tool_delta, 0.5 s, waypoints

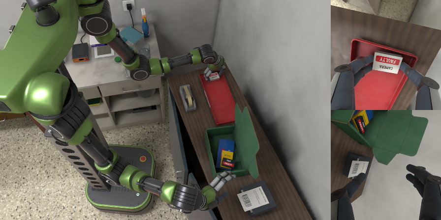R 209 1099 304, 80 35 49, 10 -88 46, 89, tips 0 -54 146, 12 53 146, -12 53 146. L 239 1314 991, 0 100 0, 92 0 40, 56, tips 0 38 146, 12 -33 147, -12 -36 147. Base. Camera 2307, -2 86 51, 100 3 0

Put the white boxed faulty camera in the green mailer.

R500500500500500500501t500500500i500500500m500500500 L499500487500500500482t500487498i500509498m500510498 B500500500
